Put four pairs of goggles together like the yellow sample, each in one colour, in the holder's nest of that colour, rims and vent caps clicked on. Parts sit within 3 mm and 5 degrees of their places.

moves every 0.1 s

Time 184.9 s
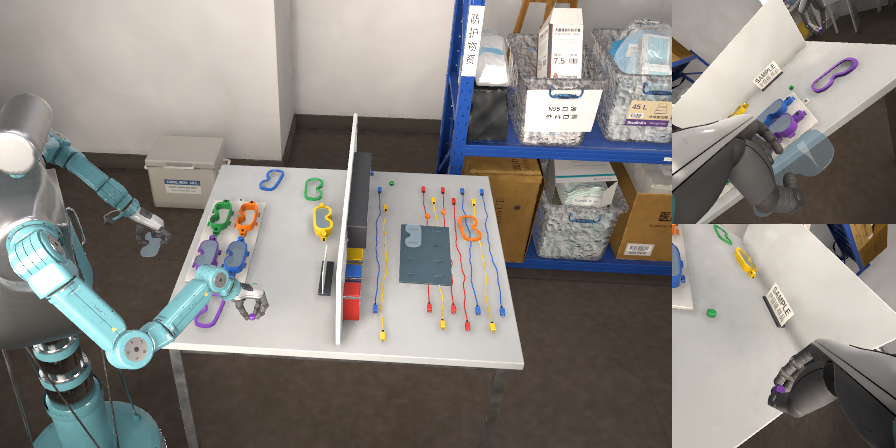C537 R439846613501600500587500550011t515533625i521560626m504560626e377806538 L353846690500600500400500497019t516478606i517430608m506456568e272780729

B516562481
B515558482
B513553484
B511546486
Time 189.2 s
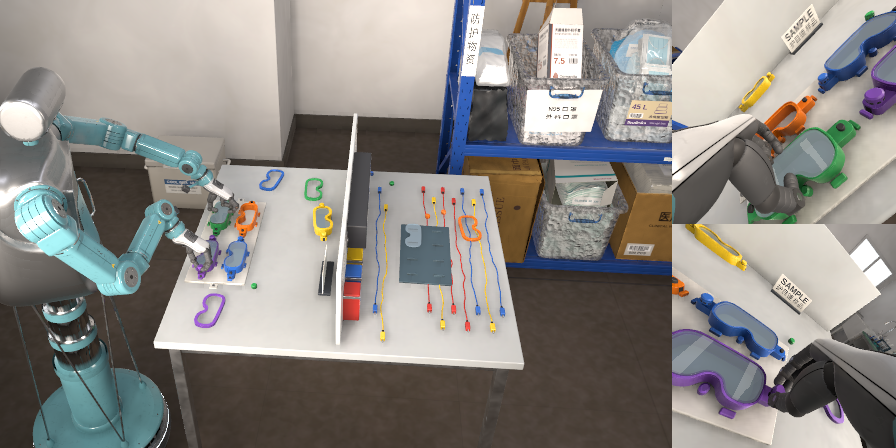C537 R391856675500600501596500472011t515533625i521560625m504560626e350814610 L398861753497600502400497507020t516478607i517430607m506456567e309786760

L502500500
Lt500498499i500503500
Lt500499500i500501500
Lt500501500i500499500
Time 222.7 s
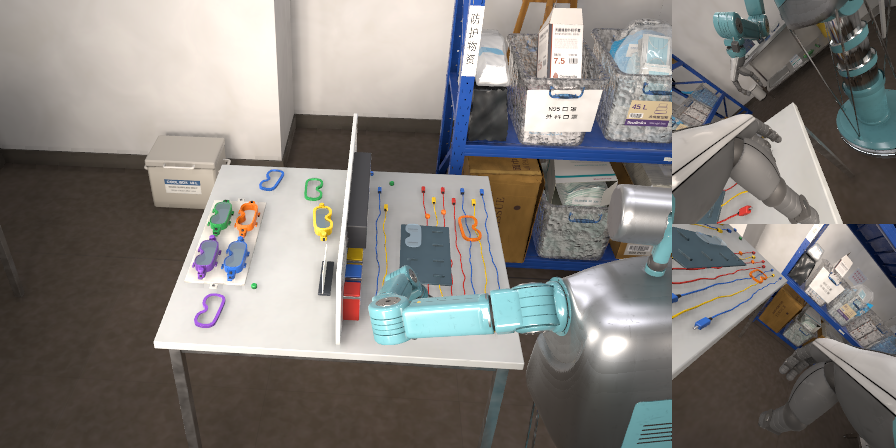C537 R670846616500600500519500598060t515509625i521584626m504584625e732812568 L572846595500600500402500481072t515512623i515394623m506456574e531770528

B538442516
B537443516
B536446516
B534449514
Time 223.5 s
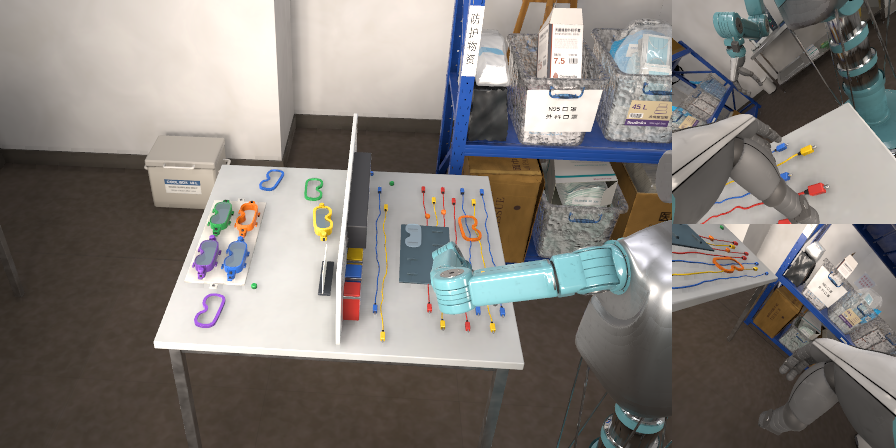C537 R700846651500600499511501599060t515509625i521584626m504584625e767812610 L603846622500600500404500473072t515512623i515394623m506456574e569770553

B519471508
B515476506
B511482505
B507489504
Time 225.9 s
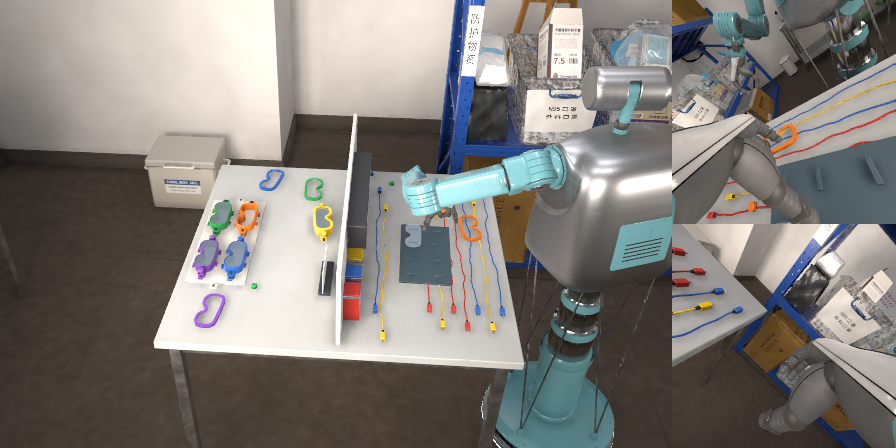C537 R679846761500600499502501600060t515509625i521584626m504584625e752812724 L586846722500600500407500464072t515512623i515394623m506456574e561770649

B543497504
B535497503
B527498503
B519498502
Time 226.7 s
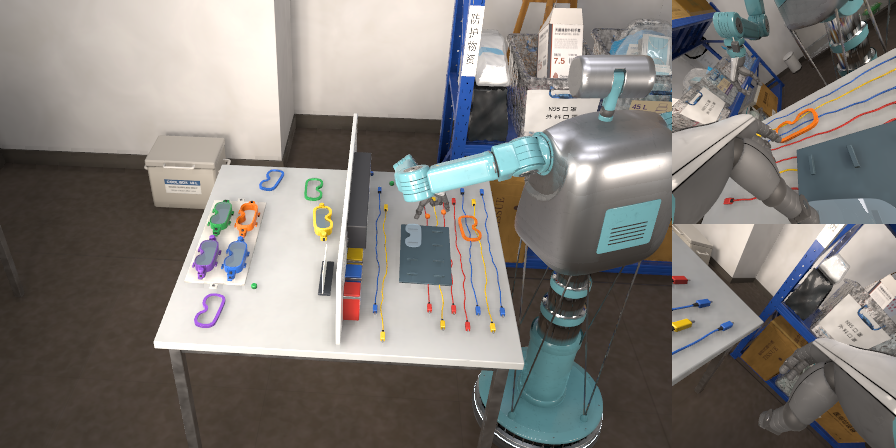C537 R675846776500600500501500600060t515509625i521584626m504584625e747812744 L582846736500600500407500463072t515512623i515394623m506456574e556770666

hold
hold
hold
hold
hold
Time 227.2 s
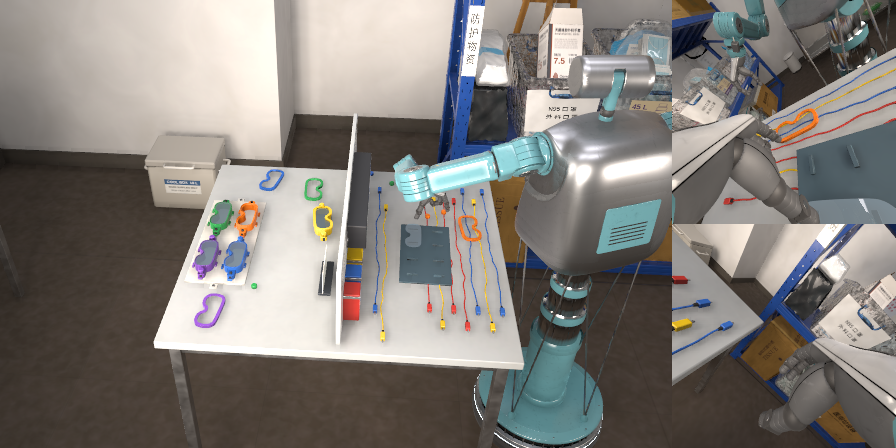C537 R675846776500600500501500600060t515509625i521584626m504584625e747812743 L582846736500600500407500463072t515512623i515394623m506456574e556770666

hold
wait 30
R490502494500492500500 L495505497500506500500t500492502i500509502
R478504488500483500500 L488511493500512500500t500487502i500515502
R465506481500473500500 L480519490500519500500t500485500i500517496
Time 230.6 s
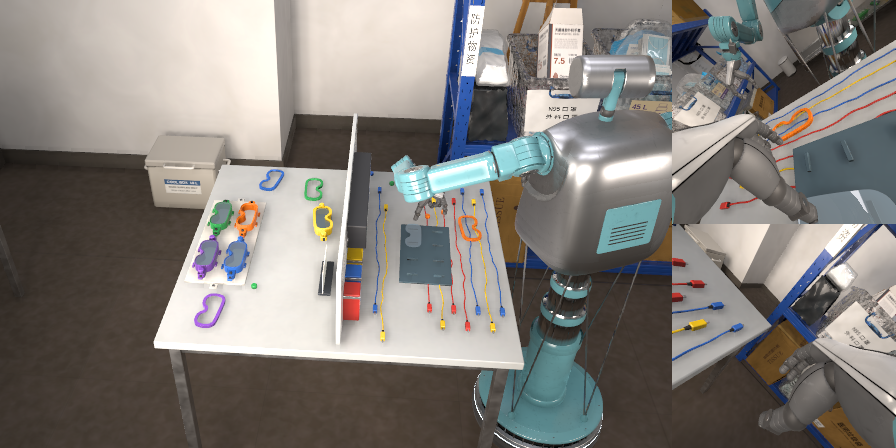C537 R671847774500600500490500599060t515509625i521584626m504584625e746812744 L579848735500600500404500471060t515505625i515403625m506456574e557771667

R456507477500466500500 L476524487500524500500t500489496i500512491
R450508473500462501500e484493510 L477527487500524500500t500491490i500511484
R448509471500460501500 L480527489500521500500t500489484i499504492
R447509470500458501500 L486523493500514501500t500493488i500503493
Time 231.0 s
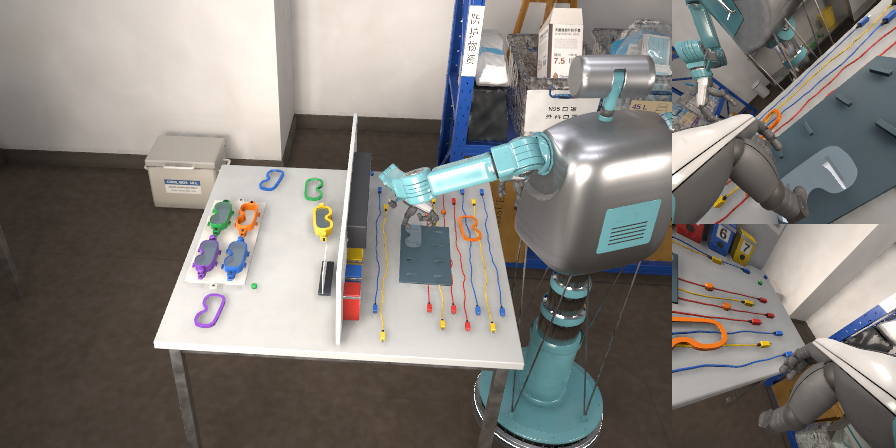C537 R651850763500600500442500581060t515509625i521584626m504584625e739809747 L570859730501600500400501502036t516489615i515420611m506456574e560778674

R446509470499458501500 L493518496500507501500t499498499i500502499
R446508471499458501500 L498510498t500499498i501501497
R447509471500459501500 Lt500498499i500501500
R450510472500461501500 Lt500495497i500503500m500500498
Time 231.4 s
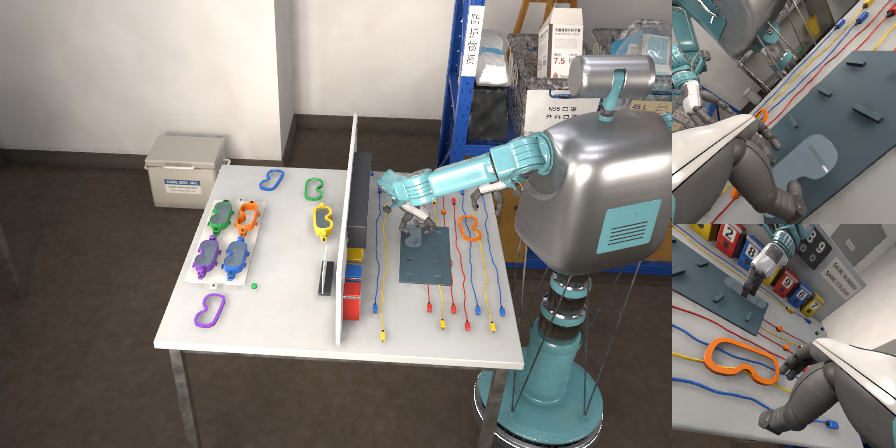C537 R629854751501600500406500534060t515509625i521584626m504584625e725804751 L568864729500600500400500509031t516485610i516421609m506456574e562781677

R456512475499465500500 Lt500500498i500500499m500500501
R468514483499476501500 Lt500501500i500501498m500500501
R482515491500486501500e479492496 Lt500502499i500498499
R493510496500494501500
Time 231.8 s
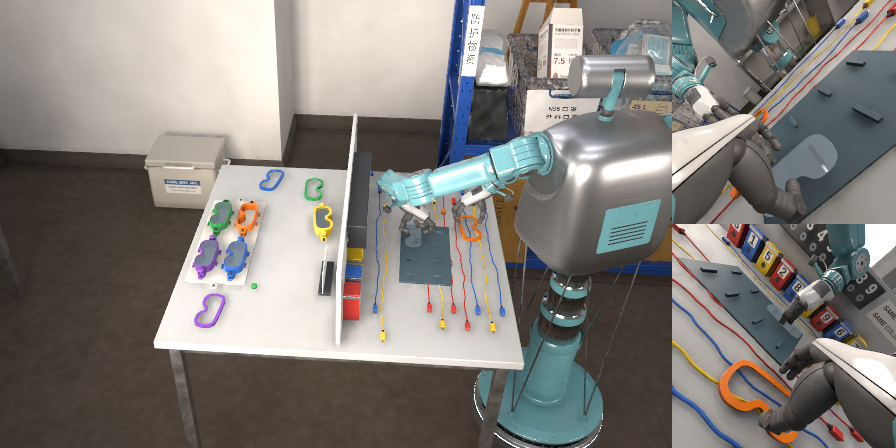C537 R616860743500600500400500498060t515509625i521584626m504584625e710798750 L568864729500600500400500509030t516485608i516422608m506456574e561781677

hold
hold
hold
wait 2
R500503500500499500500 L499503500500501500500
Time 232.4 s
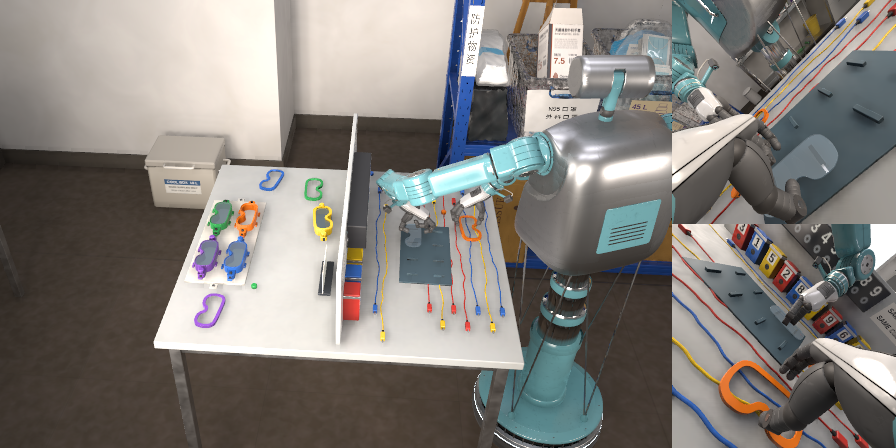C537 R615861743500600500400500497060t515509625i521584626m504584625e710798750 L568864729500600500400500509031t516485607i516421608m506456574e561781677

R499507500 L499506500
R499509500 L500507500
R500509500t500502500i500498500m500497500 L500507500t500497499i500503500
R500508500t500504500i500496500m500495500 L500506500t501495499i501505500
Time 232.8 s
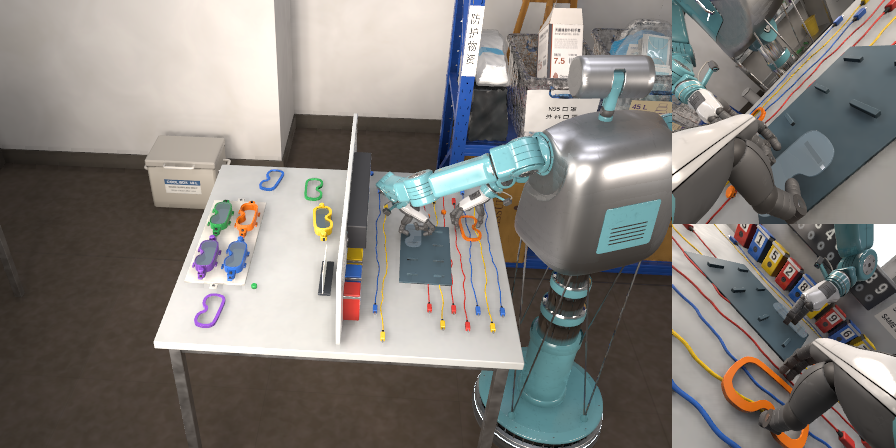C537 R615865743500600500400500496058t515510625i521583626m504583625e709798748 L568867729500600500400500509029t516483607i516423608m506456574e562782678

R500506500t500504500m500495500 L500505500
R500503500t500504500i500496500m500495500 Lt501495500i501505500
Rt500504500i500495500m500495500 Li500505500
R500501500t500504500i500495500m500495500 Li500505500
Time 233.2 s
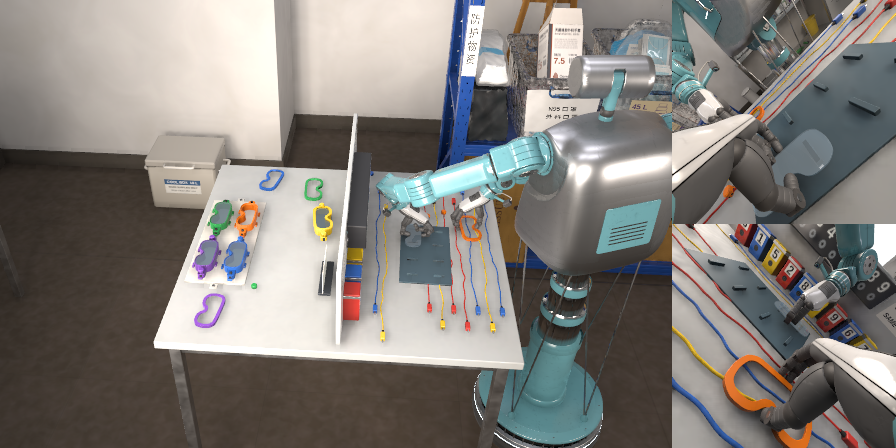C537 R615866743500600500400500496049t515513625i521578626m504577626e709799748 L568868729500600500400500509021t517479607i517428608m506456574e563783678

Rt500499500i500494500m500501500 Lt500502499i500501499
Ri500494500m500501500 Lt500500499i501502498m500500499
Rt500504499i500498499m500498499 Lt500497499i501504498m500500497
Rt500510499i500496499m500496499 Lt500495499
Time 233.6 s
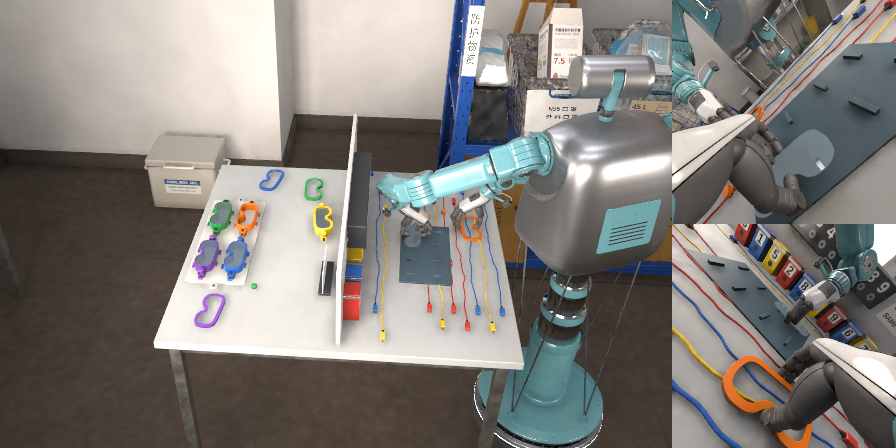C537 R615866743500600500400500496048t515513624i521576626m504577625e708799748 L568868729500600500400500509020t517479606i517430607m506456572e563783678

Rt501513499i500494499m500495499 Li500504499m500500497
Lt500495499i500506499m500500497
R502496500i500493499m500495499 L501494501500499500500t500497500i500504500m500500497
R505487501500501499500 L503483501500496500500m500500497
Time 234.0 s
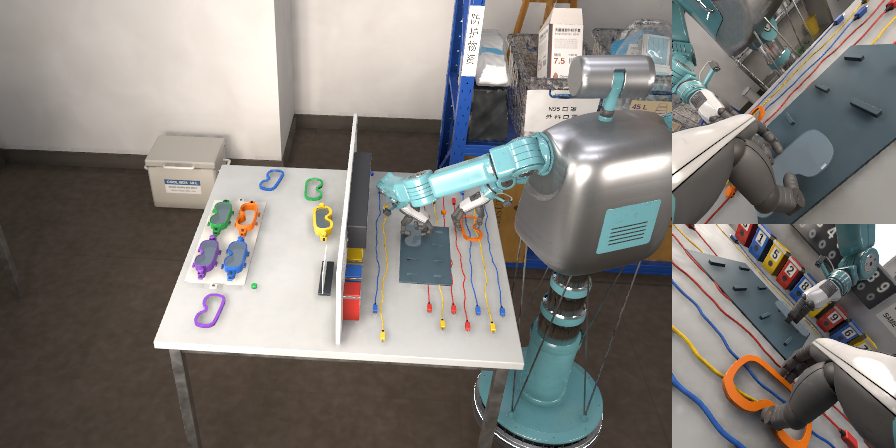C537 R615865743500600500400500496047t515514625i521576625m504576625e709799748 L569866729500600500400500508019t516478607i517430608m506456569e563783678

R514478503500505500500 L511475504500487500500m500500497
R528475506500509500500 L523475507500475500500
R542478508500513500500 L533479510500465499500e490479471
R549481510500516500500 L536484511500460499500
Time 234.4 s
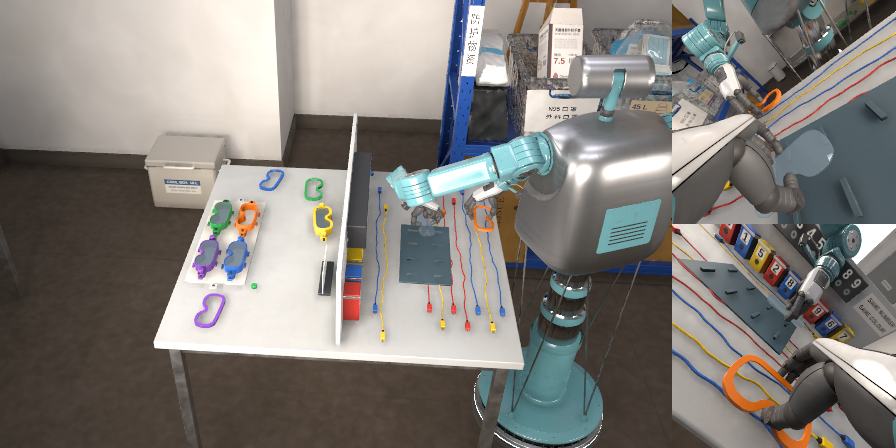C537 R628855746500600500401500511047t515514625i522576625m504576625e721800753 L578856732500600500404499471019t516478607i517430608m506456566e558776668

R549485509500516499500 L535489510500460500500
R544488508500515499500 L532493509500465500500
R540490507500513499500e537503503 L528494508500468499500
R535491506500511499500 L526494508500471499500
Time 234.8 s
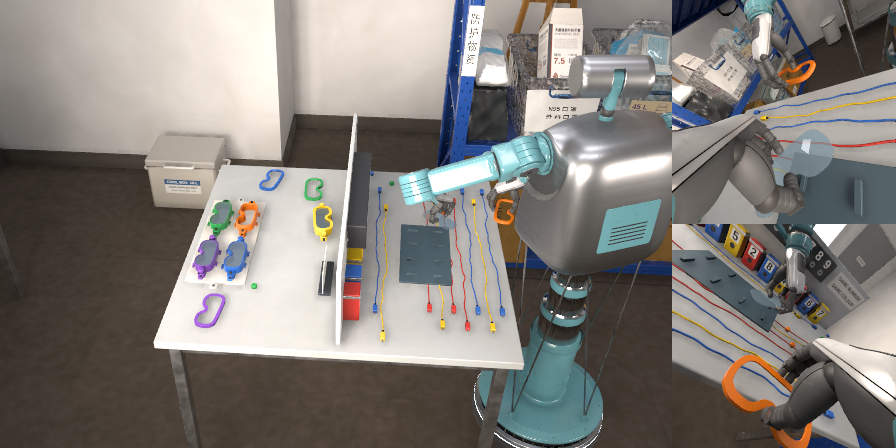C537 R646850749500600500405500531047t515514625i522576625m504576625e740803755 L591853736499600499430499429019t516478607i517430608m506456566e557770661

R529492505500509499500 L525493508501473499500
R526493505500509500500 L524493507501474499500e505511493
R524494504500508500500 L526494507500472499500e511526490
R520495504500506499500 L530493509499467500500e518541492
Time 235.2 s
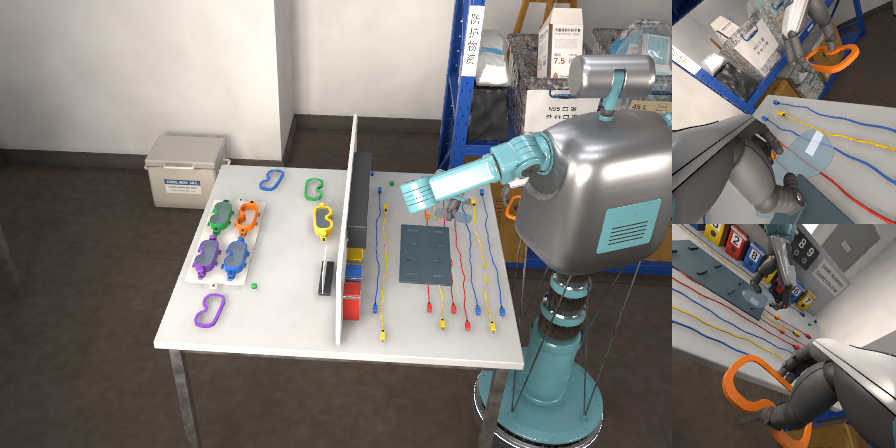C537 R657847751500600500409500542047t515514625i522576625m504576625e750803754 L602851739501600499462499408019t516478607i517430608m506456566e558775659

R515496503500505499500 L532492511500463501500
R508498502 L531491512501462501500
L528491511501465501500
L522493508501473501500
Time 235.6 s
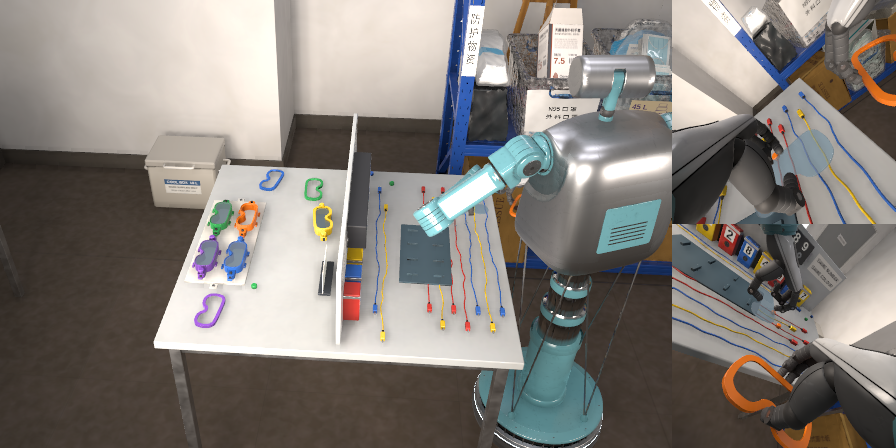C537 R660846752501600500411501545047t515514625i522576625m504576625e754803754 L615847743501600500511499401019t516478607i517430608m506456566e570795660

R500500500 L515495505500482500500
L507498503500491500500
hold
hold
hold
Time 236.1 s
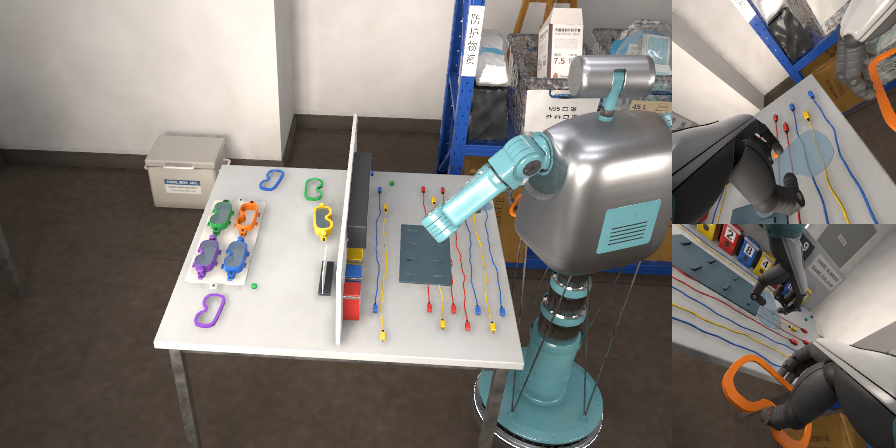C537 R660846752501600500411501545047t515514625i522576625m504576625e754803754 L617846744501600500523500403019t516478607i517430608m506456566e577802663

B499500500
B494500497
B486500493
B477501489
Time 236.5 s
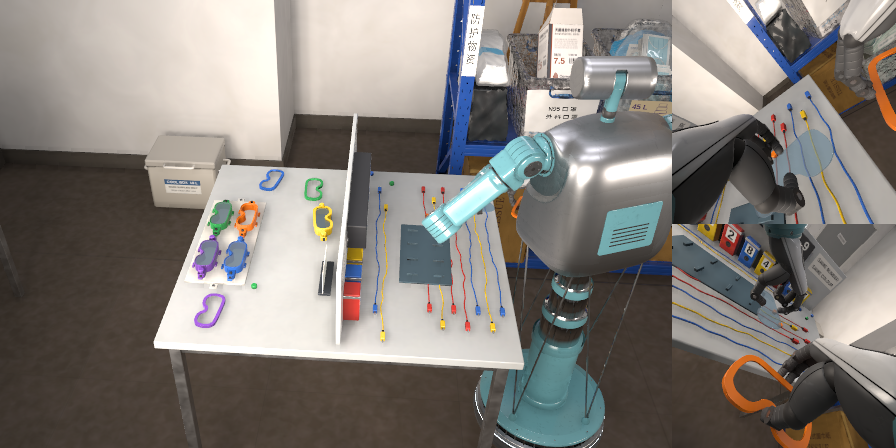C537 R662846749501600500411501546047t515514625i522576625m504576625e755803751 L619846742501600500522500402019t516478607i517430608m506456566e577802661

L501499498 B468501485
B460501480
B453501477
B447502474
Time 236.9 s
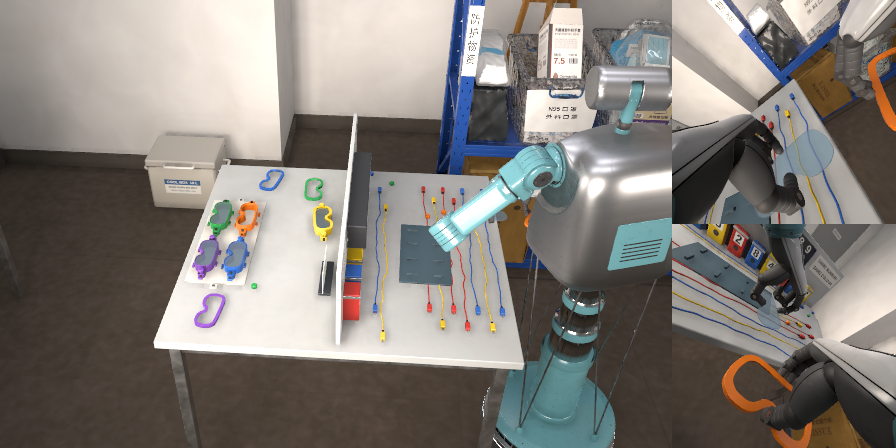C537 R672846732501600500414501552047t515514625i522576625m504576625e764803731 L629846728500600500516500401019t516478607i517430608m506456566e581802652

B442503471
B438503469
B434503467
B432503466
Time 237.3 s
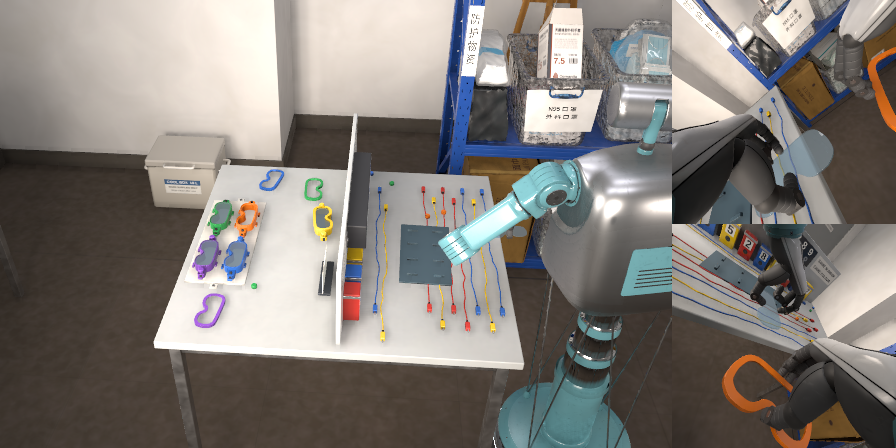C537 R685846707501600500420501560047t515514625i522576625m504576625e776803698 L641846707500600500506500400019t516478607i517430608m506456566e587802636

B431503465
B430503466
B431503466
B433503467
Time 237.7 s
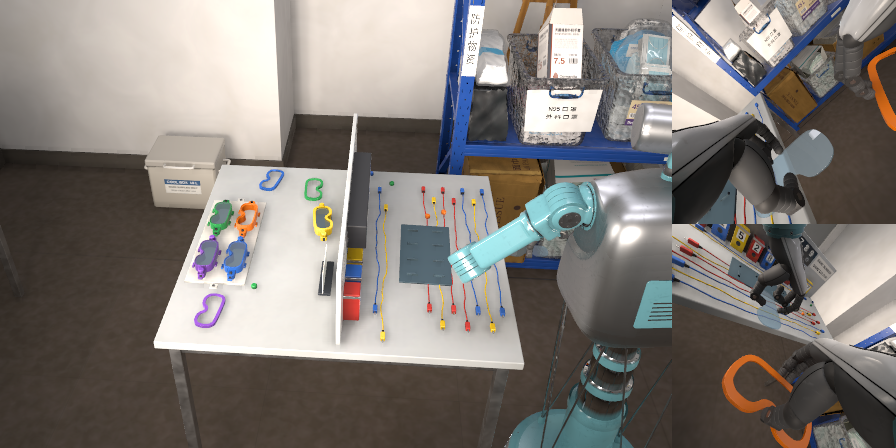C537 R696846678501600500427501568047t515514625i522576625m504576625e785803659 L653846682500600500495500400019t516478607i517430608m506456566e591802617

B437503468
B441502471
B446502473
B452502476
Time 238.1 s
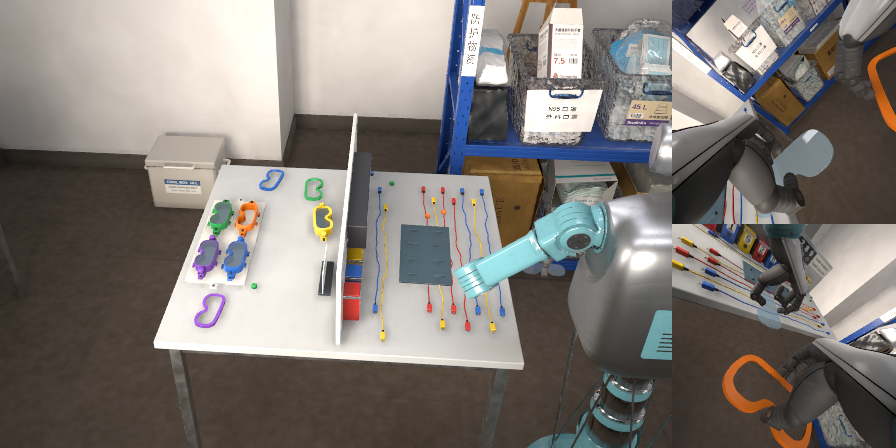C537 R703846653501600500433501574047t515514625i522576625m504576625e790803625 L660846661500600500487500401019t516478607i517430608m506456566e593802601

B459502480
B467501484
B475500487
B484500491
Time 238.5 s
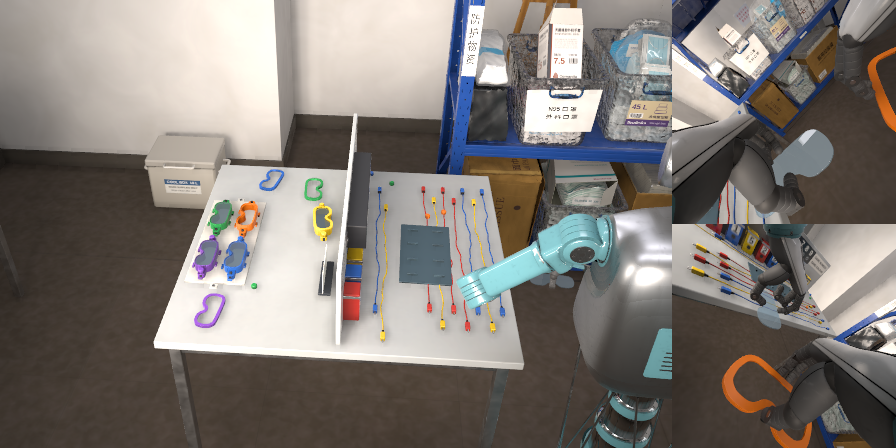C537 R705846639501600500436501577047t515514625i522576625m504576625e792803605 L663846649500600500482500402019t516478607i517430608m506456566e593802592

B492500496
B497501499
B496504498
B493508495
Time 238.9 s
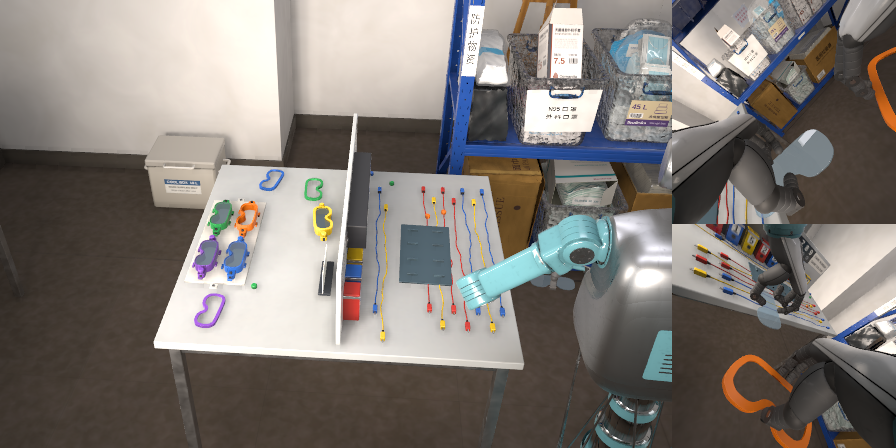C537 R705846637501600500437501578047t515514625i522576625m504576625e791803602 L663846648500600499481500402019t516478607i517430608m506456566e593802590

B488511492
B484515490
B480518488
B477522486
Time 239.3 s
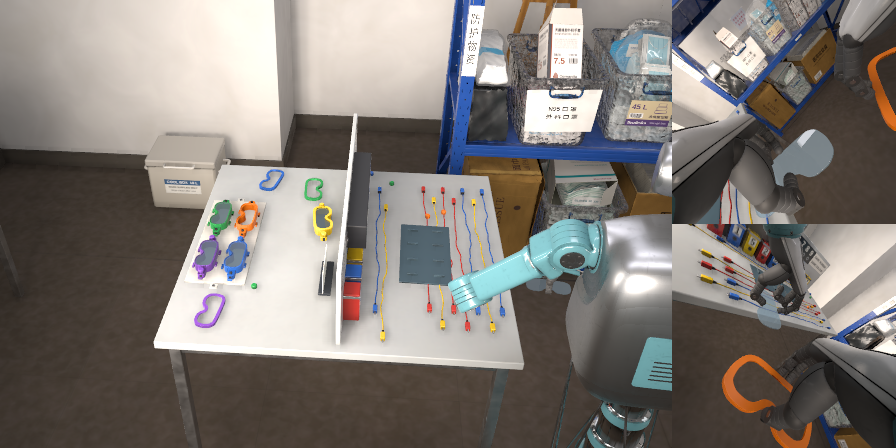C537 R700846631501600500439501580047t515514625i522576625m504576625e786803593 L658846643500600500478500402019t516478607i517430608m506456566e587802588

B473525483
B470528481
B468531479
B465534478
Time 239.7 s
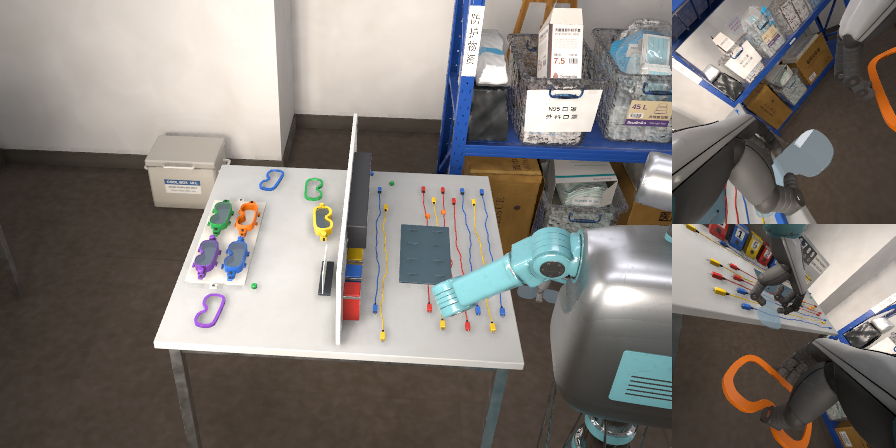C537 R690846619501600500444501583047t515514625i522576625m504576625e775803577 L649846633500600500472500404019t516478607i517430608m506456566e575802583

B462537476
B460540474
B457542473
B455544471
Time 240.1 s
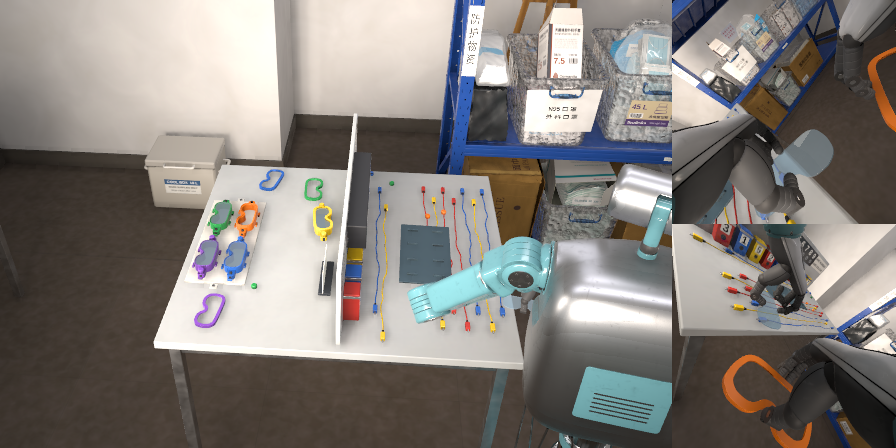C537 R675846603501600500451501587047t515514625i522576625m504576625e757803556 L636846621500600499465500406019t516478607i517430608m506456566e559802577

B454545470
B452547469
B450549468
B449551467
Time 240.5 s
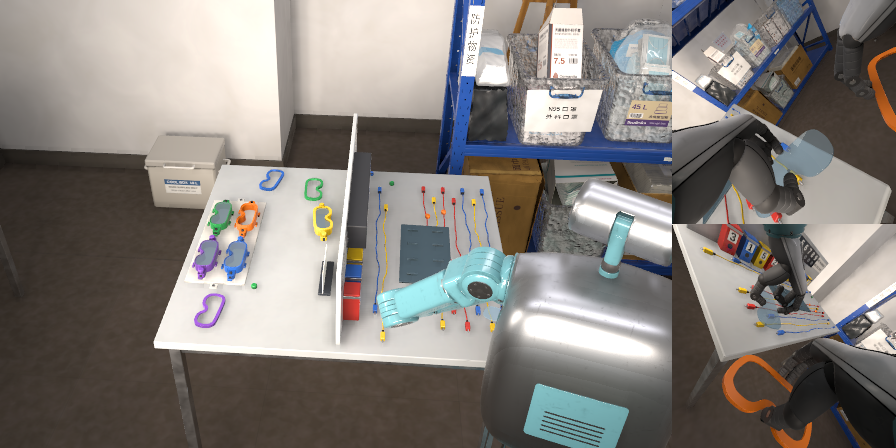C537 R657846587501600500460501592047t515514625i522576625m504576625e734803532 L619846608500600500456500410019t516478607i517430608m506456566e539802572

B448551467
B448552466
B448552466
B447552466
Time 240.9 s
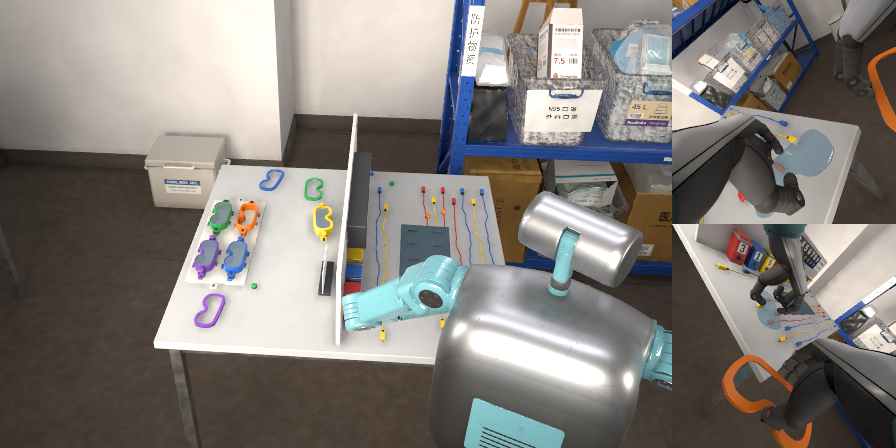C537 R635846571501600499469501595047t515514625i522576625m504576625e706803509 L600846596500600500447500415019t516478607i517430608m506456566e516802568

B447552466
B448552466
B449551467
B449550467
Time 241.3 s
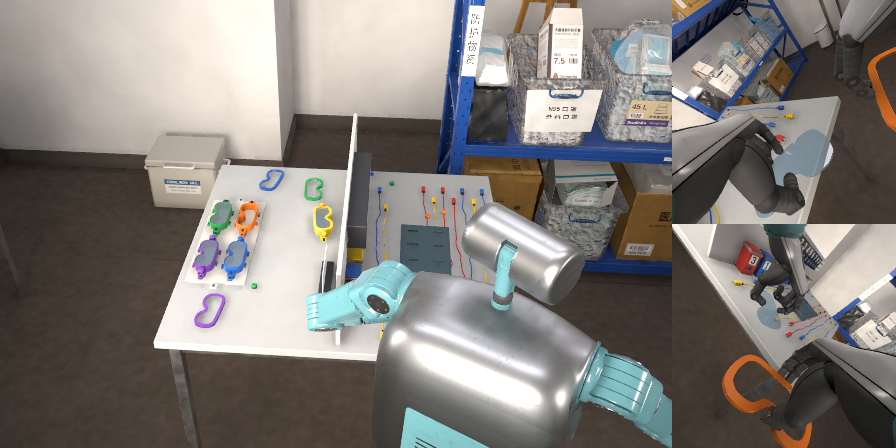C537 R612846558501600499479501598047t515514625i522576625m504576625e676803488 L579846586500600499439500421019t516478607i517430608m506456566e493802567

B450549468
B452547469
B453546470
B455544471
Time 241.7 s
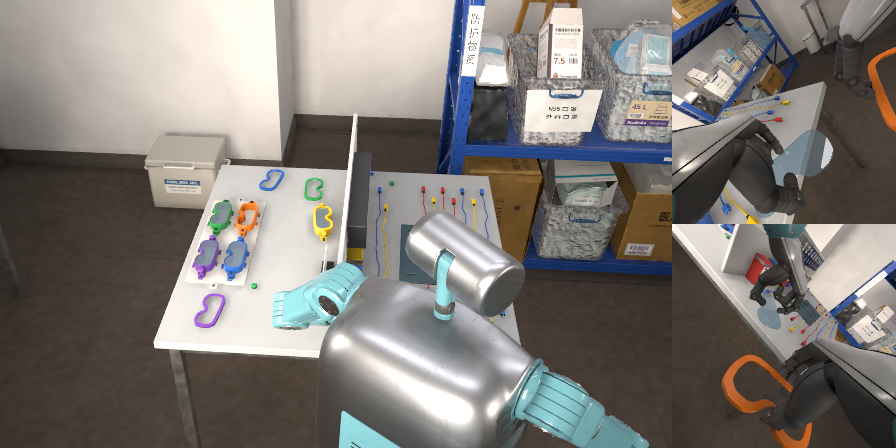C537 R590846548501600499489501599047t515514625i522576625m504576625e647803472 L560846579500600499431500427019t516478607i517430608m506456566e472802568

B457542473
B460539474
B463537476
B465534478
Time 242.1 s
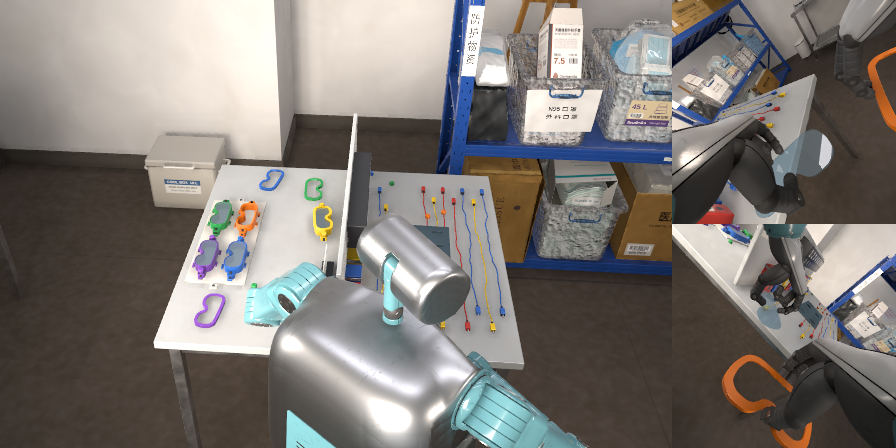C537 R571846541501600499496501600047t515514625i522576625m504576625e621803461 L543846575500600500426500433019t516478607i517430608m506456566e454802571

B468531479
B471528481
B474525484
B477521486
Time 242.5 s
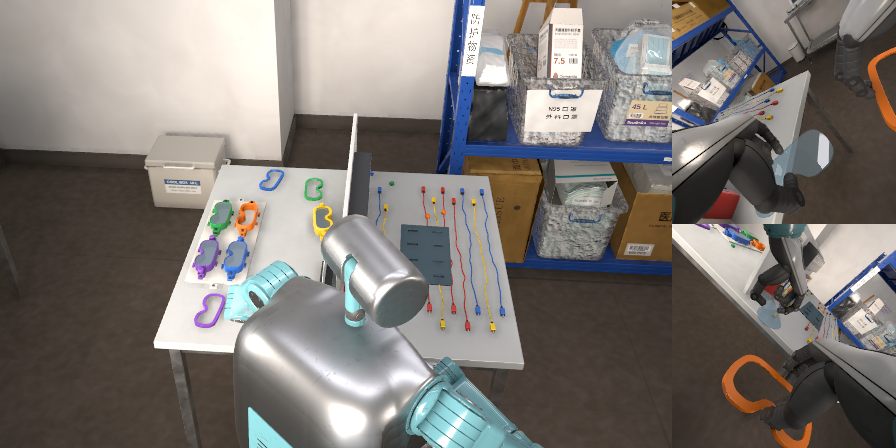C537 R557846537501600499502501600047t515514625i522576625m504576625e602803455 L531846573500600499422500437019t516478607i517430608m506456566e442802573

Lt501497498m500500501 B481518488
B485515490
B488511492
B492507495
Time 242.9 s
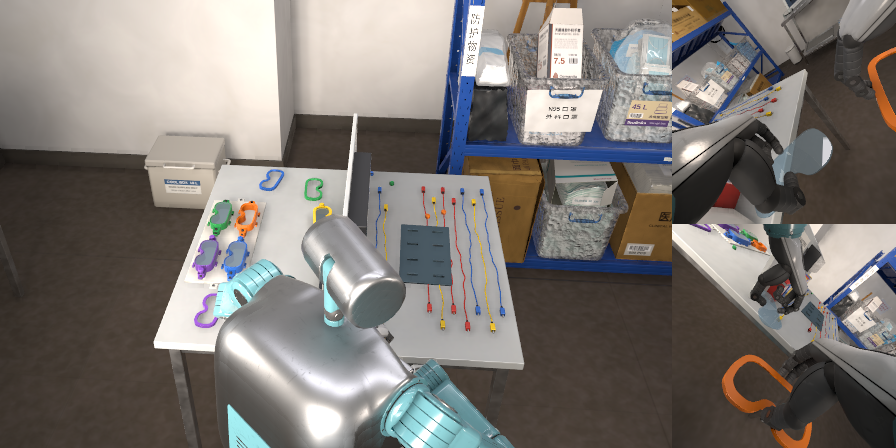C537 R550846536501600499505501600047t515514625i522576625m504576625e591803451 L525846572500600499421500439019t517477606i517430608m506456567e435802575

B496504498
B498502499
B497503498
B494507496
